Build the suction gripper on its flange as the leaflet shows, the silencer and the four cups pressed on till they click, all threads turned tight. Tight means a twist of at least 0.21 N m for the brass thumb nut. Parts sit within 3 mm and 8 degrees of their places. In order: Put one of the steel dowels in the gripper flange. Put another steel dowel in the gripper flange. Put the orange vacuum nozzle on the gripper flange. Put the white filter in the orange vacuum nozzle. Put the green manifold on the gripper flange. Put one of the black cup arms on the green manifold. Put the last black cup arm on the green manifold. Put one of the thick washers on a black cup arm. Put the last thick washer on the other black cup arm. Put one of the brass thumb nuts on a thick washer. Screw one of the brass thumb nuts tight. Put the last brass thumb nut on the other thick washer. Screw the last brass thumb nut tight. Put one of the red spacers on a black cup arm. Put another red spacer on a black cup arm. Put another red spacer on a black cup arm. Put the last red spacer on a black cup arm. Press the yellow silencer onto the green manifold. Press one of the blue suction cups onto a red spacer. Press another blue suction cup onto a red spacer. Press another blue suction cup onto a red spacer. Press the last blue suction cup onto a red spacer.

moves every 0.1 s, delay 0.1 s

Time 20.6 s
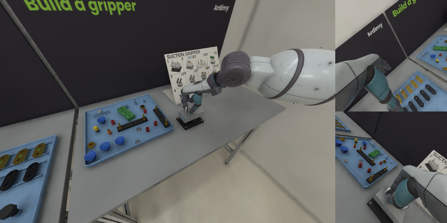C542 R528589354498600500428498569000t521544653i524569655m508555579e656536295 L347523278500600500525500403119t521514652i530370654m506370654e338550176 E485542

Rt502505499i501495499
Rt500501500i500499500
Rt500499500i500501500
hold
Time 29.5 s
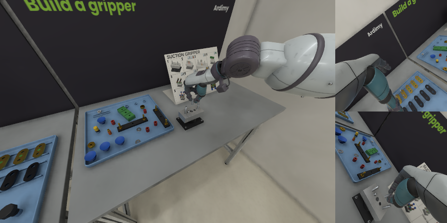C542 R534579359510597521422494562000t521546653i524571655m509555580e658533291 L347523279500600500525500403119t521514652i530370654m506370654e338551177 E485542

R504512498
R500508500
hold
R500501500
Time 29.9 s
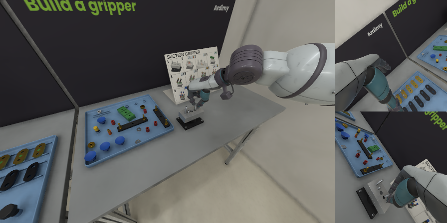C542 R536583358510597521422495562000t521546653i524571655m509555580e659534290 L347523279500600500525500403119t521514652i530370654m506370654e338551176 E485542

hold
hold
hold
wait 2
R500502501
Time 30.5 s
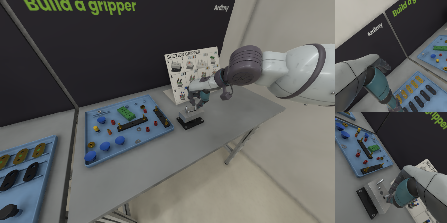C542 R536583358510597521422495562000t521546653i524571655m509555580e659534290 L347523279500600500525500403119t521514652i530370654m506370654e338551176 E485542

R500505501
R500506501
R500505500
R500505500
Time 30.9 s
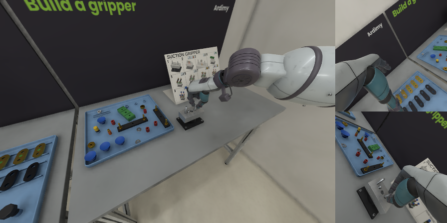C542 R536585359510597521422495562000t521546653i524571655m509555580e659535290 L347523279500600500525500403119t521514652i530370654m506370654e338551176 E485542

R500504500
R500502500
hold
hold
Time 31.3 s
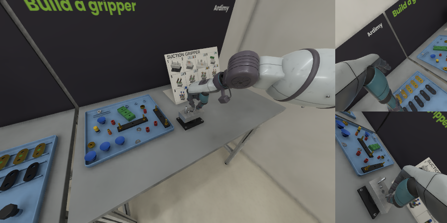C542 R536587359510597521422495562000t521546653i524571655m509555580e659535290 L347523279500600500525500403119t521514652i530370654m506370654e338551176 E485542

R500503500
R500505500
R500506500
R500505500
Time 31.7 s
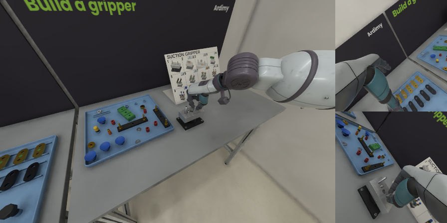C542 R536588359510597521422495562000t521546653i524571655m509555580e659535290 L347523279500600500525500403119t521514652i530370654m506370654e338551176 E485542

hold
hold
hold
Rt502506498i501495498
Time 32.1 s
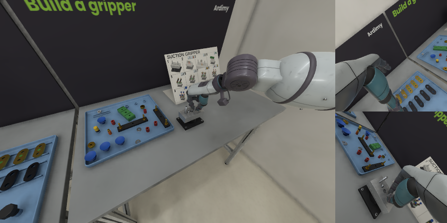C542 R536589359510597521422495562000t521546653i524571655m509555580e659536290 L347523279500600500525500403119t521514652i530370654m506370654e338551177 E485542

Rt501500500i500499500
Rt500499500i500501500
hold
Rt500498500i500500499
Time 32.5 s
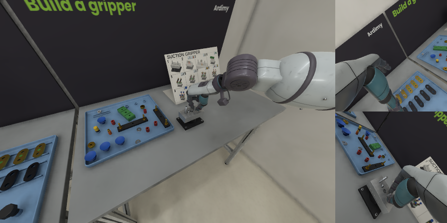C542 R536589359510597521422495562000t521545653i524573655m509555580e659536290 L347523279500600500525500403119t521514652i530370654m506370654e338551177 E485542

Rt500498500i500501500
Rt500494500i499505500m500500501
Rt501492500i499506500m500499506
Rt501491500i499504500m500499505
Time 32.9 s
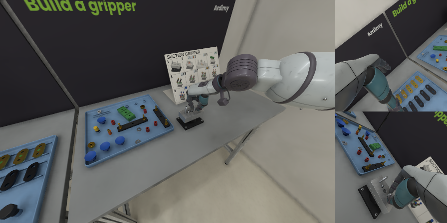C542 R536589359510597521422495562004t520542653i524577655m509555581e659536290 L347523279500600500525500403119t521514652i530370654m506370654e338551177 E485542

Rt501493500i499501500m500497506
Rt501495501i500499500m500498505
Rt501496501m500498505
Rt501497501m500500503
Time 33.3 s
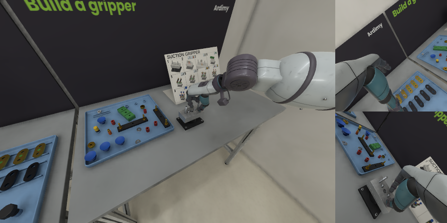C542 R536589359510597521422495562008t521537653i523578655m509552589e659536290 L347523279500600500525500403119t521514652i530370654m506370654e338551177 E485542

Rt501498501m500501502
Rm500501502
R501497500t502497501i500501500m500501502
R501489500m500501502
R497478499t501500500e498491502 Le500499500
R490471498t499502500m500501501e495488508
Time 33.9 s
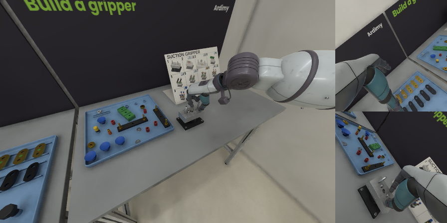C542 R537586358510597520422495562012t523534654i524579655m509553592e659534290 L347523278500600500525500403119t521514652i530370654m506370654e338550176 E485542

R479471495499500501500t499503499e487487517
R466477492498501502500e480487527
R455486490498501502500e471486536
R449495489497501502500
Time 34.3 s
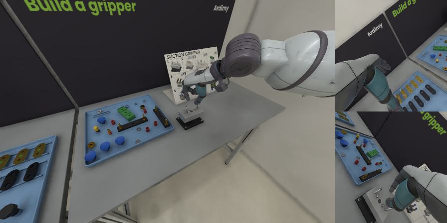C542 R525575356508598519423494563009t522537653i524579655m509554593e650528301 L347523279500600500525500403119t521514652i530370654m506370654e338550177 E485542

R447501488497501502500
R447505488497501502500e459492540
R447508487498501502500e458493538
R447508487498501503500e454497536
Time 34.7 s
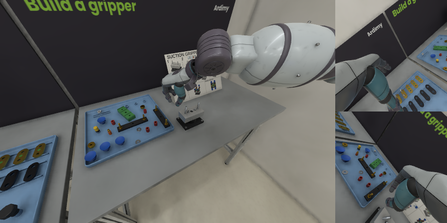C542 R503575350506599514424495565009t522537653i524579655m509554593e633525318 L347523279499600500525500403119t521514652i530370654m506370654e338550176 E485542

R447508487498501503500e452500534
R448508488498501503500e452500531
R448509488498501503500e450501529
R447507487497501503500e449499526
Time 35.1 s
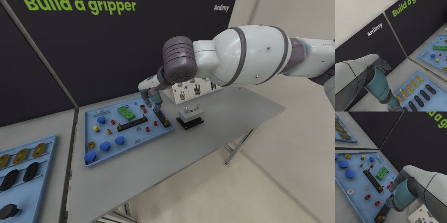C542 R480579345503599511425495566009t522537653i524579655m509554593e611524332 L347523278499600500525500403119t521514652i530370654m506370654e338550176 E485542

R448509487497501502500e446501523
R448509487498501503500e447504520
R449509488498501503500e449507517
R451511488498501503500e450508514
